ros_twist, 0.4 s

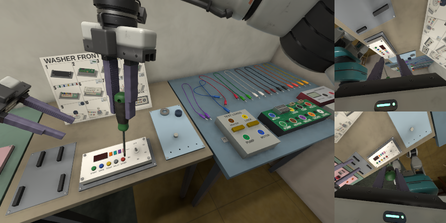R 367 116 237, -27 11 -96, -38 -93 0, 32. L 378 313 150, 5 -70 -71, 100 7 0, 46. Base. Camera 152 3 450, 71 3 -70, 4 -100 0

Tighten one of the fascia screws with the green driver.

right_twist: {linear: {x: -0.024, y: 0.062, z: 0.031}, angular: {x: -0.07, y: -0.42, z: 0.93}}
right_gripper: {position: 0.000}
left_twist: {linear: {x: 0.000, y: 0.000, z: 0.000}, angular: {x: 0.00, y: 0.00, z: 0.00}}
left_gripper: {position: 0.046}
cmd_vel: {linear: {x: 0.000, y: 0.000}, angular: {z: 0.000}}
